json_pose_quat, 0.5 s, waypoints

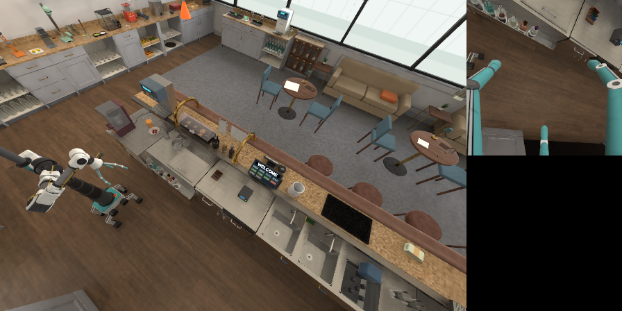R 258 -614 410, 18 -31 -93, -23 -94 26, 175, tips 0 -96 200, 83 48 200, -83 48 200. Base. Camera 167 -1643 1662, 51 19 -84, 47 -88 9
{"arm": {"position": [0.258, -0.614, 0.410], "rotation": [0.146, 0.978, -0.103, 0.107], "gripper": 0.175, "thumb": [0.000, -0.096, 0.200], "index": [0.083, 0.048, 0.200], "middle": [-0.083, 0.048, 0.200]}, "base": [0.000, 0.000, 0.000]}

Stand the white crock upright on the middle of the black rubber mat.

{"arm": {"position": [0.258, -0.615, 0.410]}, "base": [-0.016, -0.126, 0.070]}
